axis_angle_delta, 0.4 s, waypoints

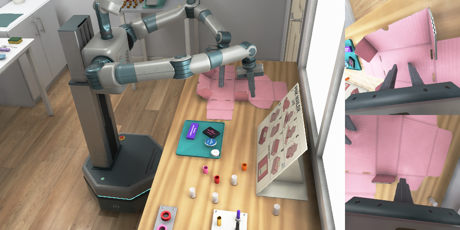R 826 -57 52, 16 0 -99, 99 2 16, 0. L 651 66 25, 0 -46 -89, 2 89 -46, 38. Base. Camera 787 -1622 1104, -20 77 -60, 98 19 -8

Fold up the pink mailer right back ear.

right position: -3.0 -0.1 0.9; rotation: -0.02 -1.00 0.04 4.2; gripper: 0.0
left position: -0.2 -0.2 -1.5; rotation: -0.58 0.79 -0.21 0.9; gripper: 4.0
base: 0.0 0.0 0.0
